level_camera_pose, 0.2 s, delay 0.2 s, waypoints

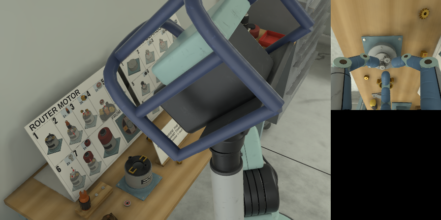R 163 1013 1252, 5 100 2, -44 1 90, 26, tips 0 -22 133, 18 10 133, -18 10 132. Base. Camera 1086, 0 66 75, 100 0 0
R541753563505600502456501590026t500500500i500500500m500500500 B500500500

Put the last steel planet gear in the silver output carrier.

R534739545506600503456500590027i500501501m499500501
